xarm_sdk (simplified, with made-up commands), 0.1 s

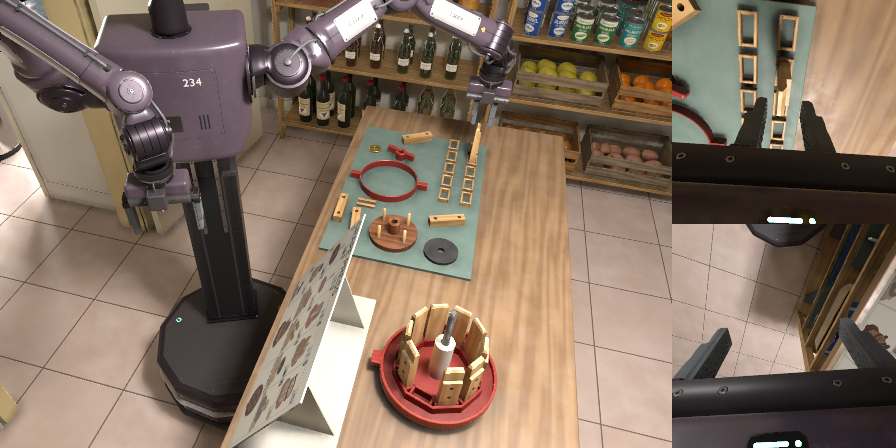R 322 -35 1097, 0 0 -100, 0 100 0, 110. L -87 774 1009, 0 0 -100, 39 92 0, 33. Base. Camera 1135 164 1856, -71 12 -70, 15 99 2
right.set_servo_cartesian([321.6, -35.0, 1097.0, -179.9, -0.1, -180.0])
right.set_gripper_position(850)
left.set_servo_cartesian([-86.9, 774.4, 1008.6, -179.9, 0.0, 156.9])
left.set_gripper_position(255)
base.move(0.0, 0.0, 0.0)

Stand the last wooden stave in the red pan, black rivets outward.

right.set_servo_cartesian([321.5, -34.8, 1097.0, -179.9, -0.1, -180.0])
left.set_servo_cartesian([-87.5, 774.6, 986.8, -179.9, -0.1, 156.9])
base.move(-0.1, 0.1, 0.0)
